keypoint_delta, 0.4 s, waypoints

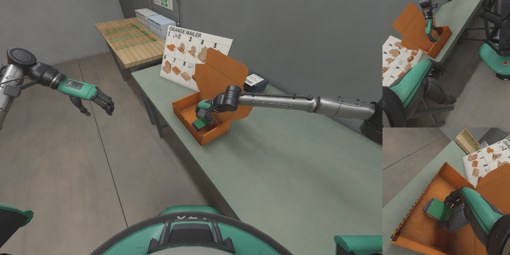R 56 456 396, -1 100 0, -55 -1 83, 44, tips 14 13 124, 21 72 126, 4 72 125, -13 72 122, -27 68 110. L -371 367 359, 1 100 -1, -100 1 -9, 70, tips 14 -4 125, 21 -90 126, 4 -89 126, -13 -90 122, -27 -90 109. Base. Head 0 48. Camera 1340, 0 79 61, 100 0 0

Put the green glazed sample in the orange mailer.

R500499500494501510508501490t500499500i500500500r500500500l500500500 L500500500495500499504500500i500500500m500500499r500500500l500499500 B500500500
